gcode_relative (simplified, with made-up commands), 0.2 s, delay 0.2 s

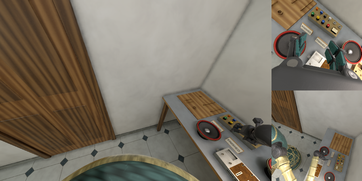R 531 -555 220, 50 -36 -79, -59 -81 0, 70. Base. Camera 132 19 778, 74 18 -65, 24 -97 0

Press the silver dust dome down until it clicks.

G91 G1 X-3.7 Y-4.2 Z1.2 A0.1 B0.4 C-0.6 S70.2
